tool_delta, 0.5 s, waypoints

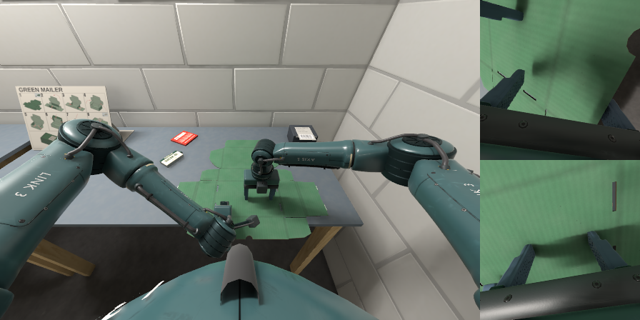R 69 494 348, 0 100 0, 100 0 0, 79. L -48 510 261, -1 82 58, 0 58 -82, 100. Base. Head 0 42. Camera 509, 0 67 74, 100 0 0

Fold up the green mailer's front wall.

R500500508500500499501 L500500482500500500447 B500500500
